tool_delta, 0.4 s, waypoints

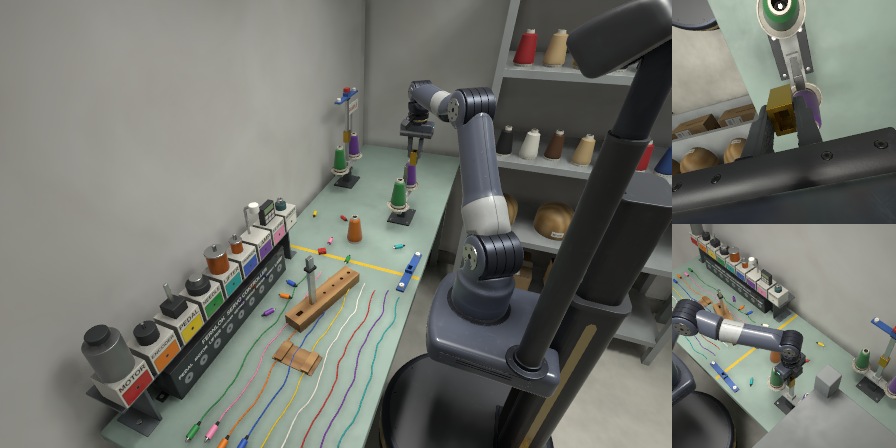R 275 556 1245, 1 100 0, -92 0 38, 24. Base. Camera 830, -1 57 82, 100 2 0

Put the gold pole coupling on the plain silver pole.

R503505500500501499476 B500499500
